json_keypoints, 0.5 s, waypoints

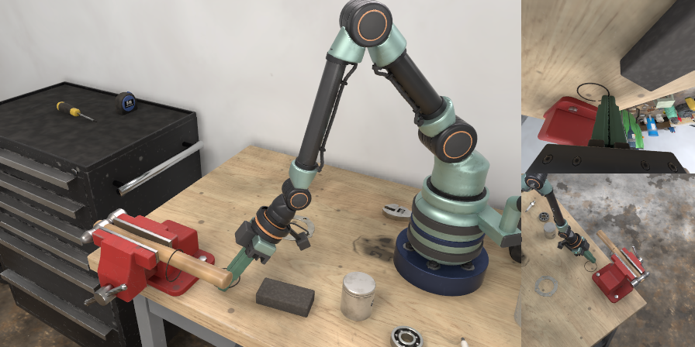R 437 -41 15, 58 -5 -81, 9 100 0, 0. Camera 517 614 618, -20 -85 -48, -97 23 -1
{"arm": {"points": [367.1, -34.5, 112.2, 435.7, -51.2, 14.7, 437.7, -30.9, 14.7]}}

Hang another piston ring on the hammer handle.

{"arm": {"points": [366.6, -33.9, 141.9, 434.4, -50.1, 43.7, 436.3, -30.1, 43.7]}}
